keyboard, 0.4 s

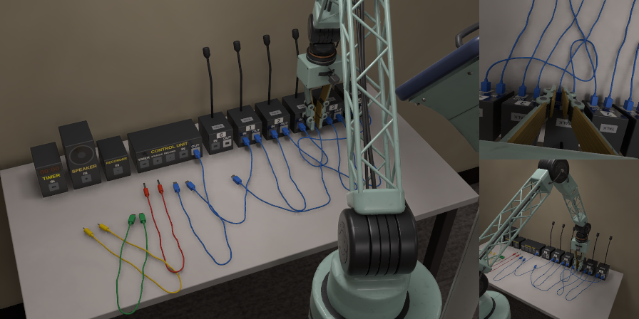R 246 1264 1654, 0 100 0, -93 0 -37, 14. Base. Camera 1317, 0 65 76, 100 0 0

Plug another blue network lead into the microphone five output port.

> a1 w4 i1 x14
